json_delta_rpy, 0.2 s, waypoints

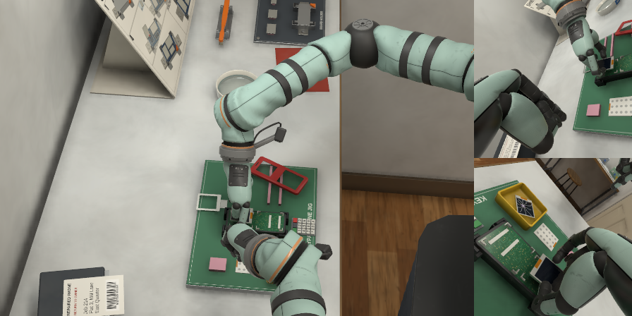R 521 -51 48, 0 -1 -100, -17 99 -1, 18, tips 13 18 91, 15 60 92, 5 37 54. L 490 104 143, 16 -13 -98, -76 62 -21, 0, tips 18 -37 68, 15 -38 104, 5 -37 63. Base. Camera 343 795 1185, 14 -65 -75, -97 -23 1

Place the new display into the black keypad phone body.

{"right": {"position": {"x": 0.0, "y": 0.0, "z": -4.0}, "rotation": {"roll": 0.0, "pitch": 0.0, "yaw": -0.1}, "grip": 0.04, "thumb": {"thumb_x": 0.7, "thumb_y": 2.0, "thumb_z": -1.3}, "index": {"index_x": 0.6, "index_y": -5.0, "index_z": -1.5}, "middle": {"middle_x": 0.0, "middle_y": 0.0, "middle_z": 0.6}}, "left": {"position": {"x": 0.3, "y": -0.3, "z": 0.8}, "rotation": {"roll": -0.1, "pitch": -0.2, "yaw": 0.1}, "thumb": {"thumb_x": 0.0, "thumb_y": -0.4, "thumb_z": 0.0}, "index": {"index_x": -0.2, "index_y": -1.9, "index_z": 0.3}, "middle": {"middle_x": 0.0, "middle_y": 1.0, "middle_z": 0.3}}}
